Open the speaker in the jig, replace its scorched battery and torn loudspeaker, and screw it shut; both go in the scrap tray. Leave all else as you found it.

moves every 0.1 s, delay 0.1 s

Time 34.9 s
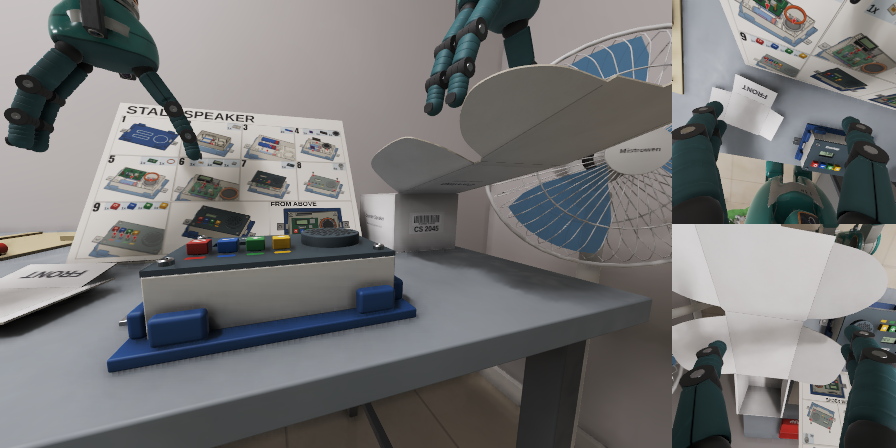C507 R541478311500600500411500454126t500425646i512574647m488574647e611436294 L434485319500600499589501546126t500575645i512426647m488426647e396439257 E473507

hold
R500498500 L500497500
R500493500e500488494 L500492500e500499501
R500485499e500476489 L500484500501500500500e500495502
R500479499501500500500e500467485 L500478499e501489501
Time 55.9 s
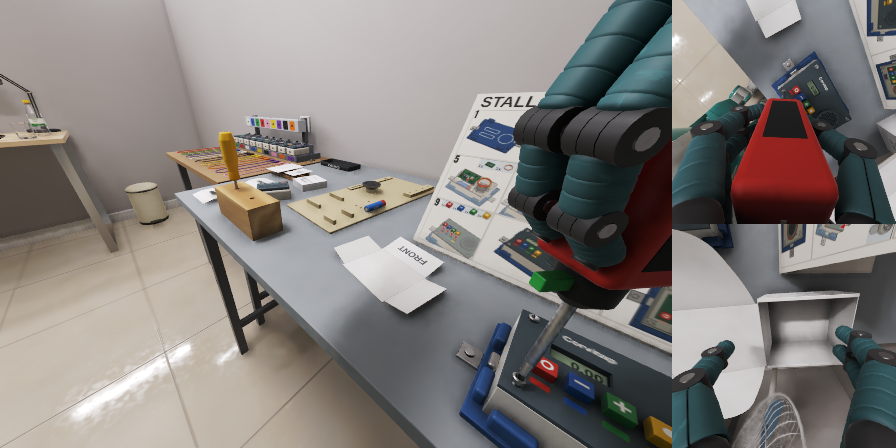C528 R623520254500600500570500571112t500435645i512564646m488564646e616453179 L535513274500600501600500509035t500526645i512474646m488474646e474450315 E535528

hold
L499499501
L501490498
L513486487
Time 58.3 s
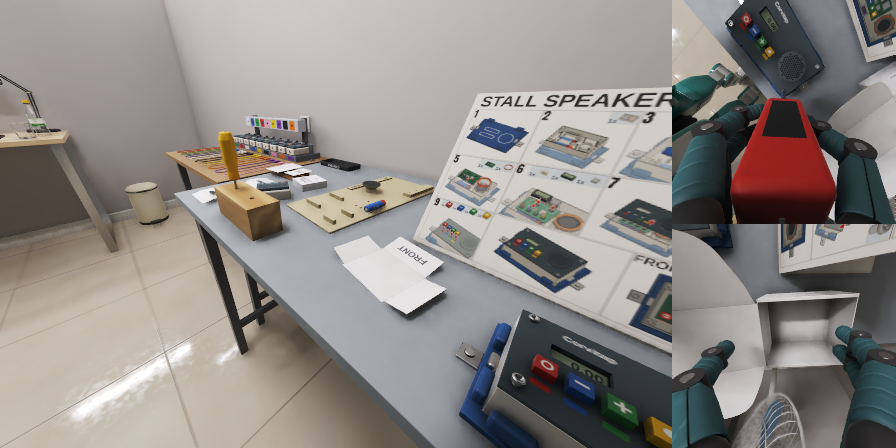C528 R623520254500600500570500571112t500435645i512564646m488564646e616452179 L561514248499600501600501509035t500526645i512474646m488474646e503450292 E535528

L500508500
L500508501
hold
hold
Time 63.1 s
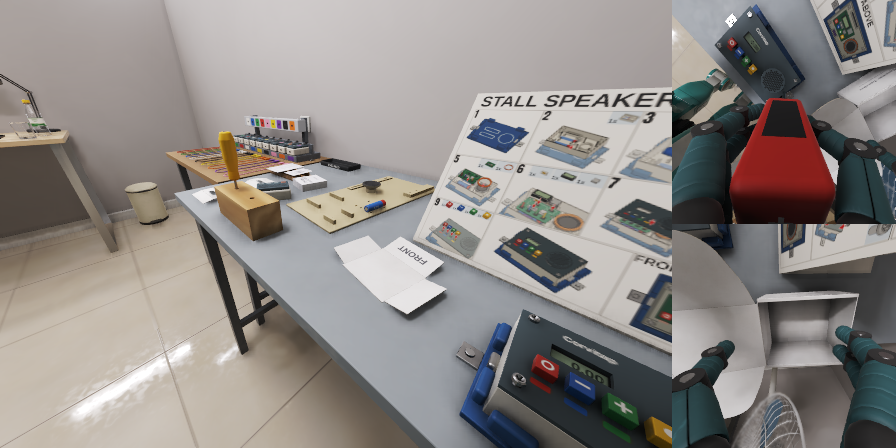C528 R623520254500600500570500571112t500435645i512564646m488564646e616452179 L572508258499600500600501509035t500526645i512474646m488474646e505449289 E535528

L507500508
hold
hold
L500500500
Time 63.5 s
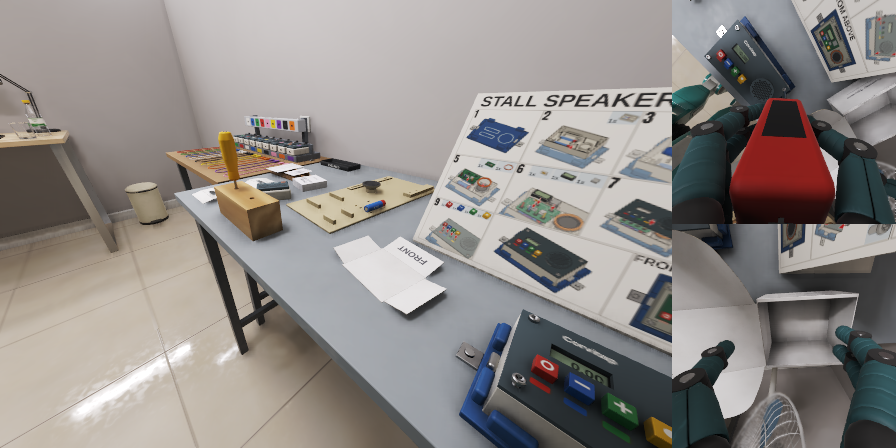C528 R623520254500600500570500571112t500435645i512564646m488564646e616452179 L576508262499600500600501509035t500526645i512474646m488474646e506450287 E535528

hold
L500504500
L500509500
L500511500
L500509500
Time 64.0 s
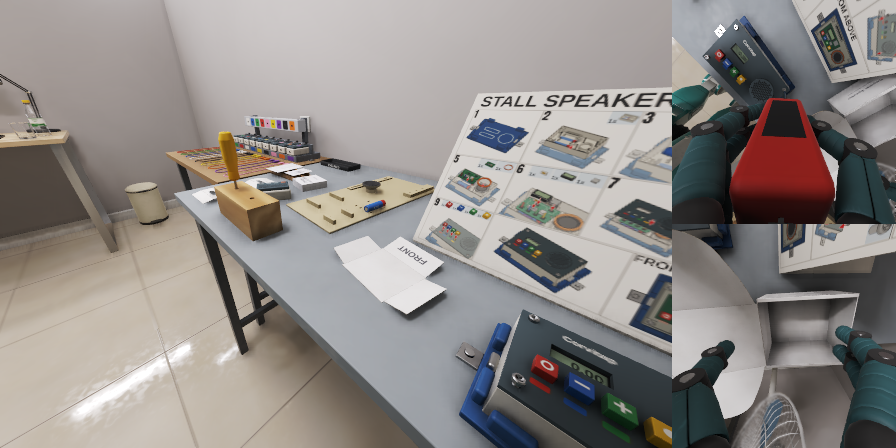C528 R623520254500600500570500571112t500435645i512564646m488564646e616452179 L576510263499600501600501509035t500526645i512474646m488474646e506451288 E535528

L500507500
L500506500
L500506500
L499506500
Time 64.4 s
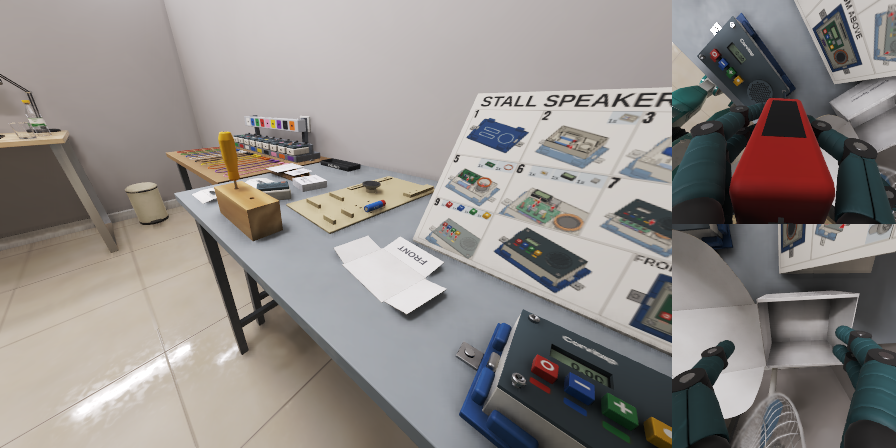C528 R623520254500600500570500571112t500435645i512564646m488564646e616452179 L576513263499600501600500509035t500526645i512474646m488474646e506453288 E535528

L500508500
L500509500
hold
hold
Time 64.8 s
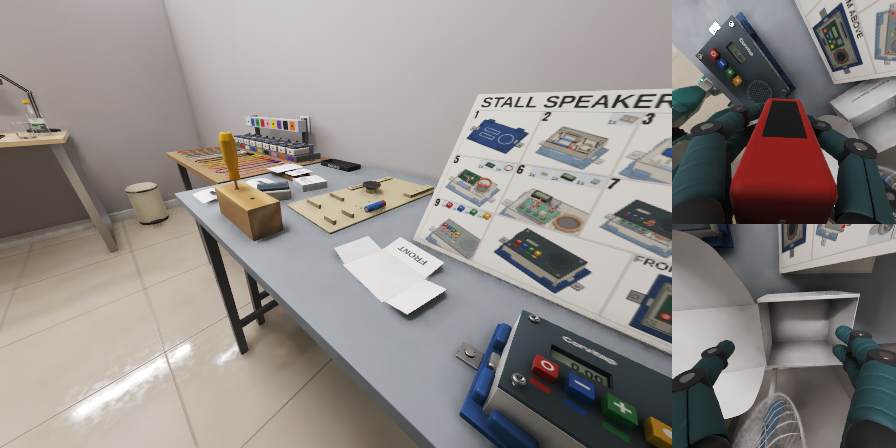C528 R623520254500600500570500571112t500435645i512564646m488564646e616453179 L576514263500600501600500509035t500526644i512474646m488474646e507454288 E535528

hold
hold
L500508501
hold
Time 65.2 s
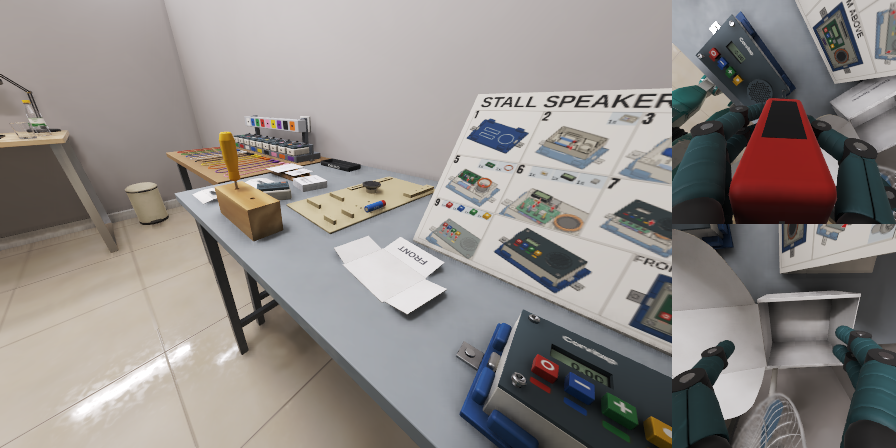C528 R623521254500600500570500571112t500435645i512564646m488564646e616453180 L576514262500600500600500509035t500526644i512474646m488474646e507454288 E535528

hold
hold
hold
L500508500
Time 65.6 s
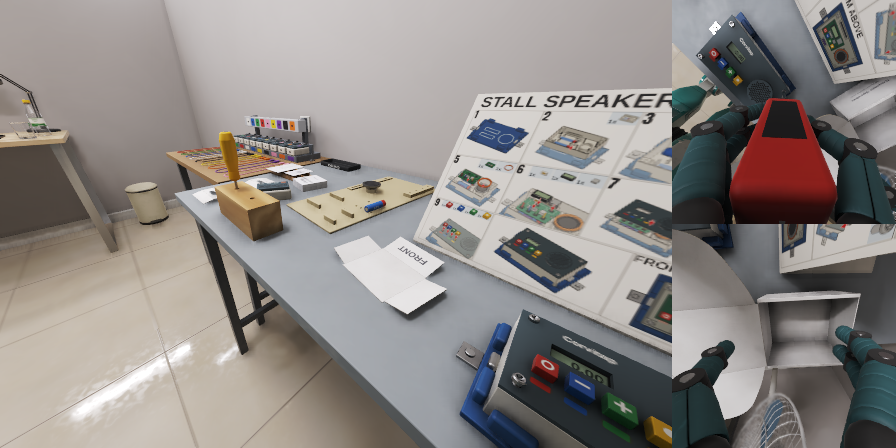C528 R623520254500600500570500571112t500435645i512564646m488564646e616453179 L576514263500600500600500509035t500526644i512474646m488474646e507453288 E535528

hold
hold
hold
hold
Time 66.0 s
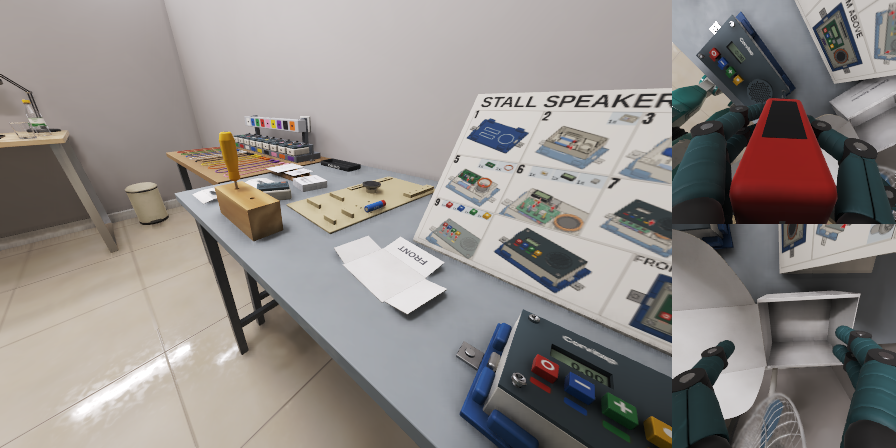C528 R623520254500600500570500571112t500435645i512564646m488564646e616453179 L576513262500600500600500509035t500526644i512474646m488474646e507453288 E535528

hold
hold
hold
L500509501
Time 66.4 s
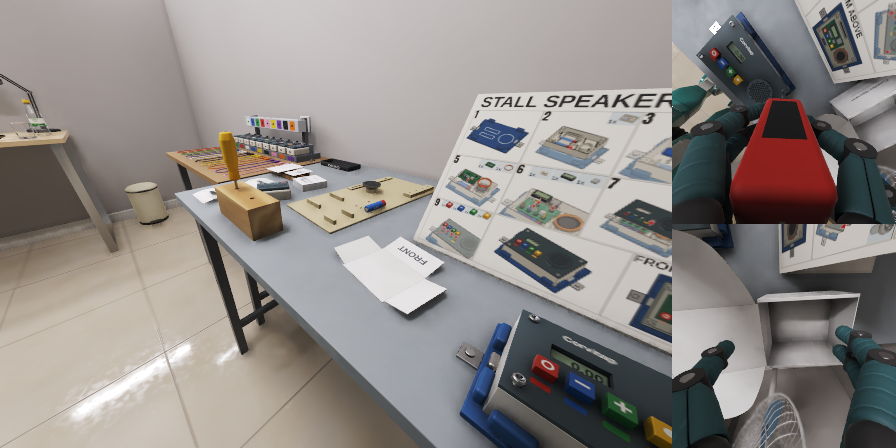C528 R623520254500600500570500571112t500435645i512564646m488564646e616453179 L576513262500600500600500509035t500526644i512474646m488474646e507453288 E535528

hold
hold
hold
hold
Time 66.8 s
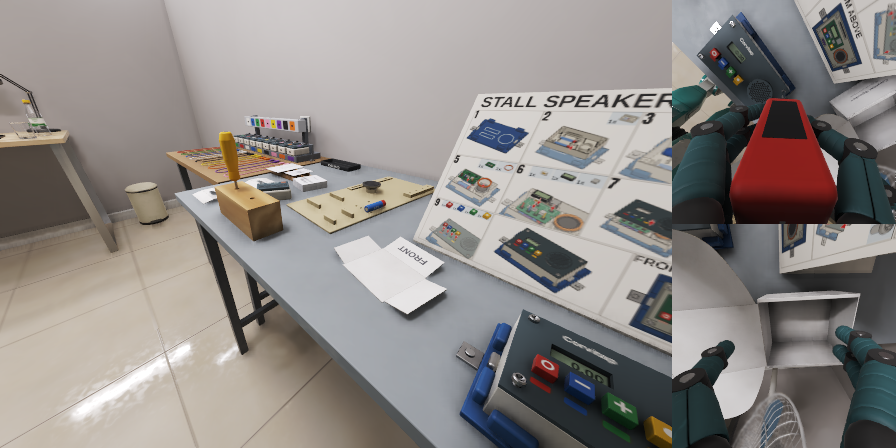C528 R623520254500600500570500571112t500435645i512564646m488564646e616453179 L576513263500600500600500509035t500526644i512474646m488474646e507453288 E535528

hold
hold
hold
L499509500
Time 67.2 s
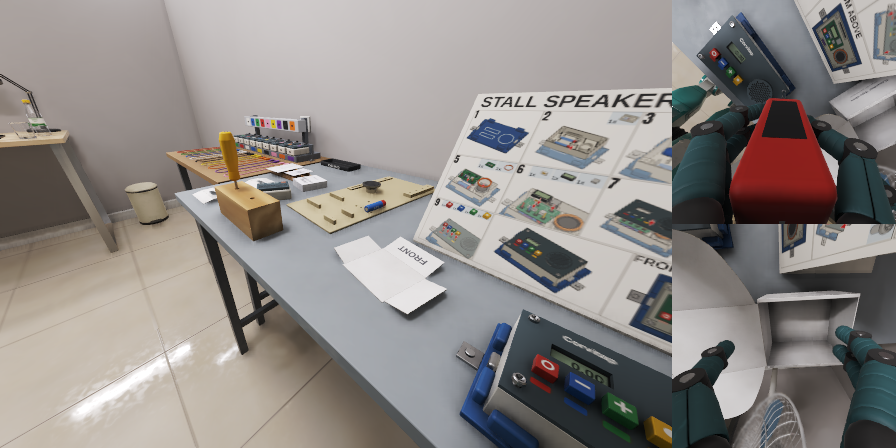C528 R623520254500600500570500571112t500435645i512564646m488564646e616453179 L576513263500600500600500509035t500526644i512474646m488474646e507453288 E535528

L499508500
hold
L500508501
hold
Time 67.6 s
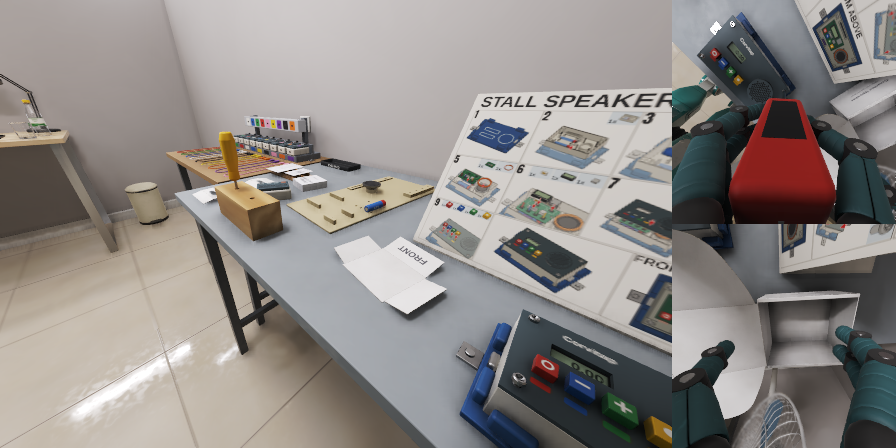C528 R623520254500600500570500571112t500435645i512564646m488564646e616453179 L576513262500600501600500509035t500526644i512474646m488474646e507453288 E535528

hold
hold
hold
hold
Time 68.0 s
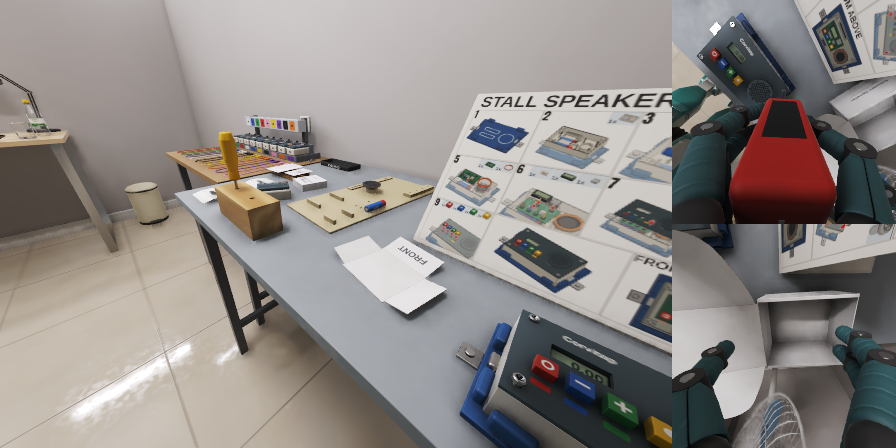C528 R623520254500600500570500571112t500435645i512564646m488564646e616453179 L576513263500600501600500509035t500526644i512474646m488474646e507453288 E535528

hold
hold
hold
L500506500
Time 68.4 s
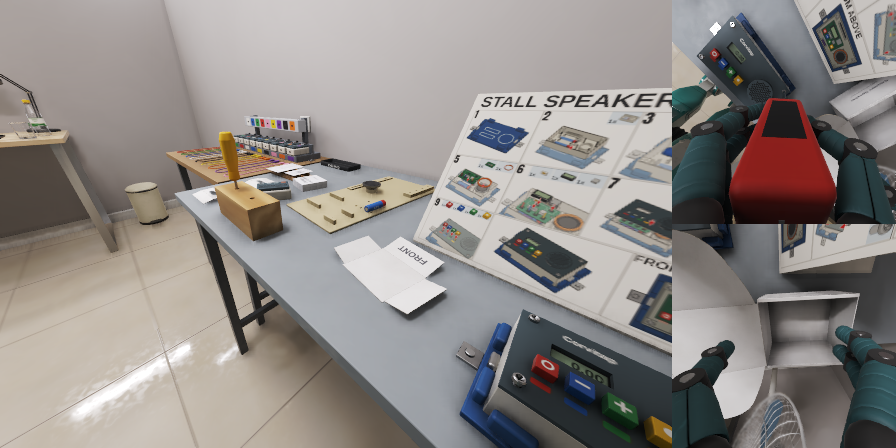C528 R623520254500600500570500571112t500435645i512564646m488564646e616453179 L576513263500600501600500509035t500526644i512474646m488474646e507453288 E535528

L500498500
L497490502
L487485513
L474485526
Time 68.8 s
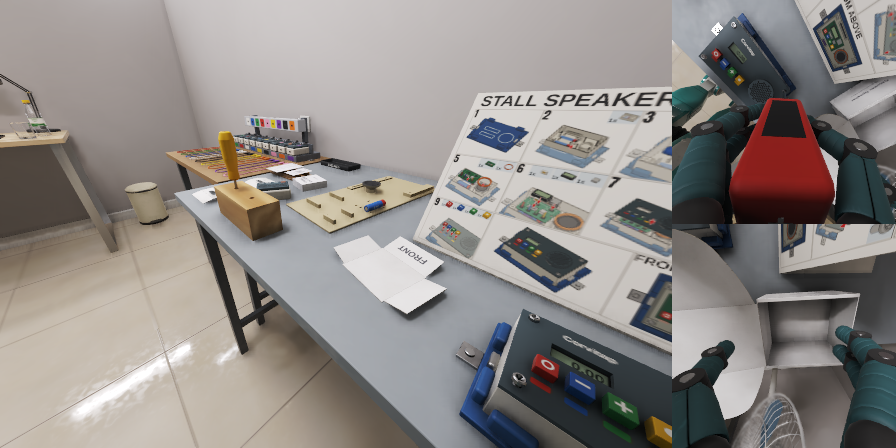C528 R623520254500600500570500571112t500435645i512564646m488564646e616452179 L576511263499600501600501509035t500526645i512474646m488474646e506452288 E535528

L464492536
L459498541500500500500
L460501540
L465501535
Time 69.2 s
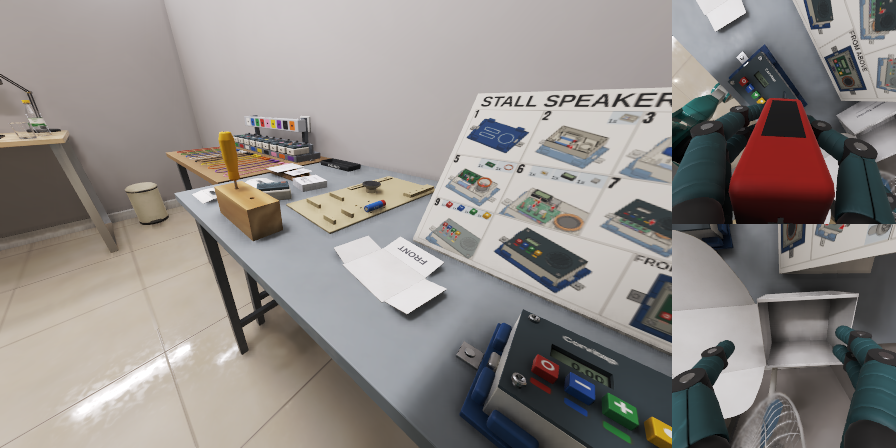C528 R623520254500600501570500571112t500435645i512564646m488564646e616452179 L562508276500600501600500509035t500526645i512474646m488474646e493449303 E535528

L474500526
L483500517
L492500508
hold
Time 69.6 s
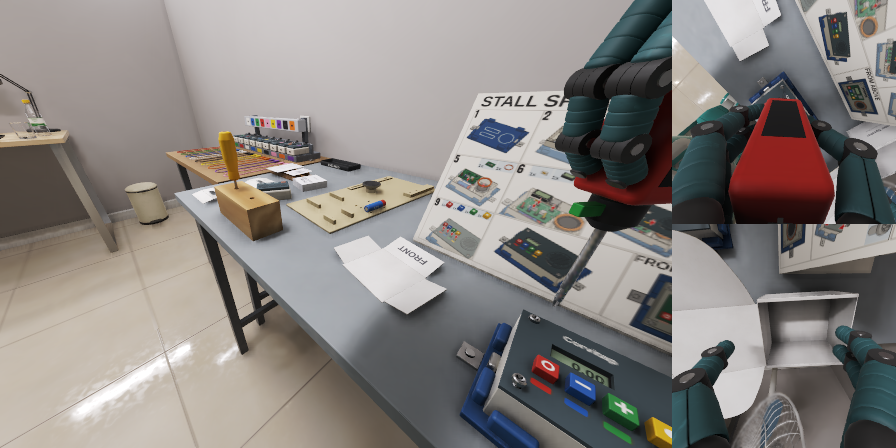C528 R623520254500600501570500571112t500435645i512564646m488564646e616452179 L550508288500600501600500509035t500526645i512474646m488474646e480449312 E535528

hold
hold
hold
L500504500
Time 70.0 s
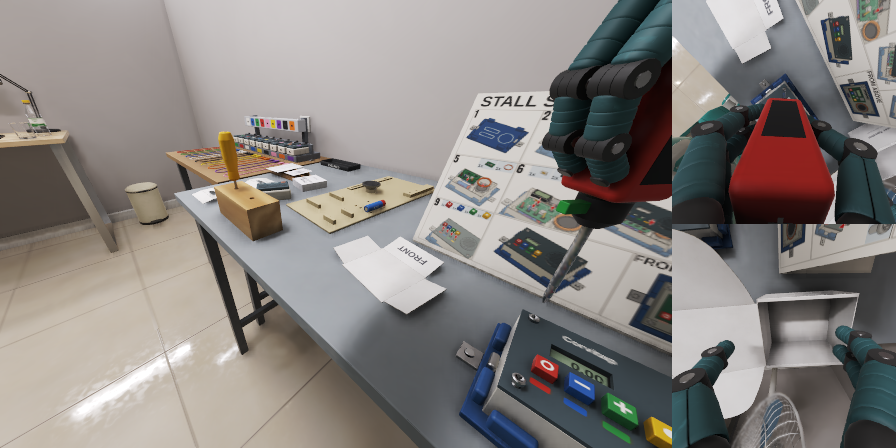C528 R623520254500600500570500571112t500435645i512564646m488564646e616452179 L549508289500600501600500509035t500526645i512474646m488474646e479449313 E535528

L500508500
L500510500
L500509500
L500508500
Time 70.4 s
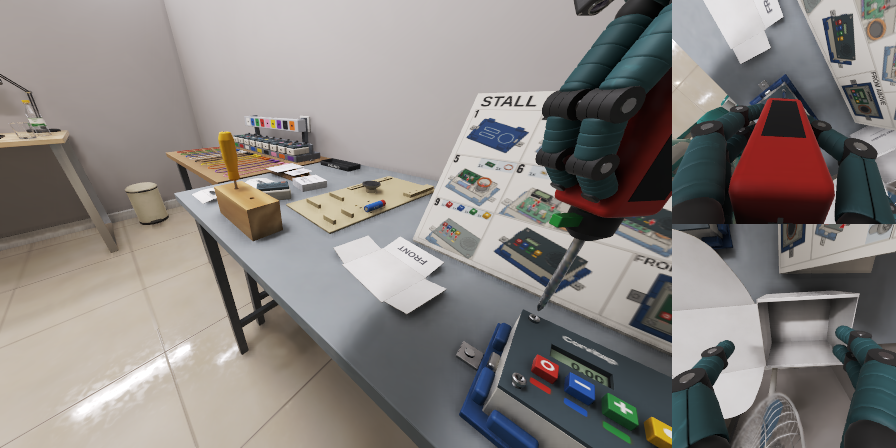C528 R623520254500600500570500571112t500435645i512564646m488564646e616452179 L549512289499600501600500509035t500526645i512474646m488474646e479451313 E535528

L500506500
L500506500
L500507500
L500507500
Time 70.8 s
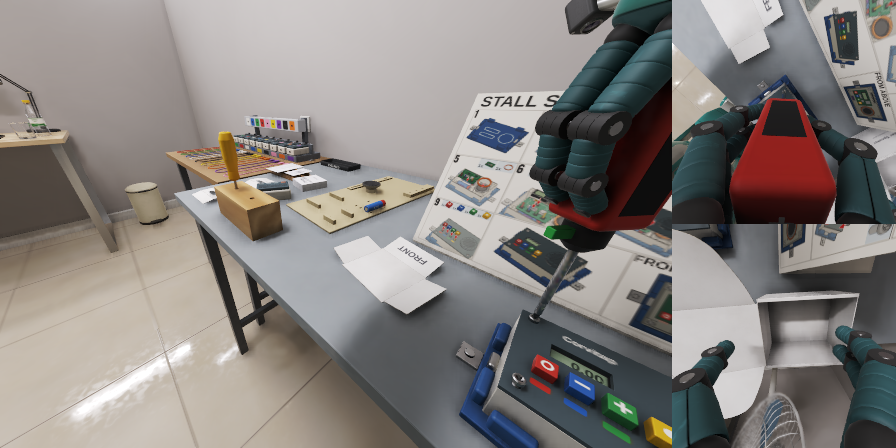C528 R623520254500600500570500571112t500435645i512564646m488564646e616453179 L549514289500600501600500509035t500526644i512474646m488474646e479453313 E535528

L500508500
hold
hold
hold
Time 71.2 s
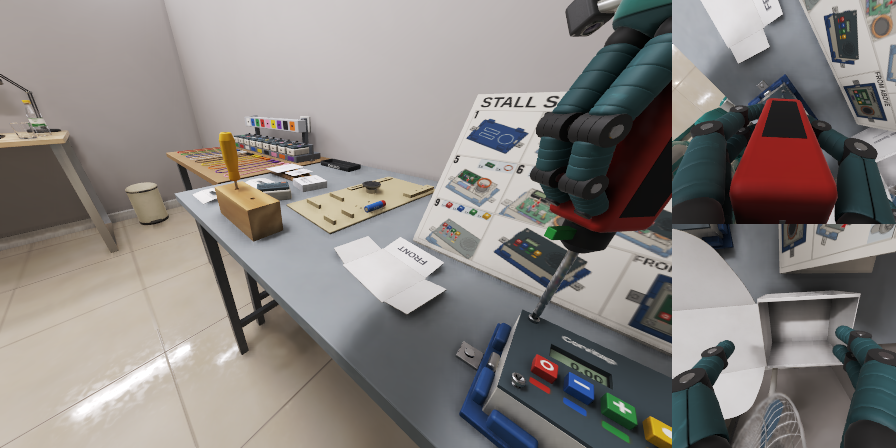C528 R623521254500600500570500571112t500435645i512564646m488564646e616453180 L550514289500600501600500508035t500526644i512474646m488473646e480453313 E535528

hold
hold
hold
hold
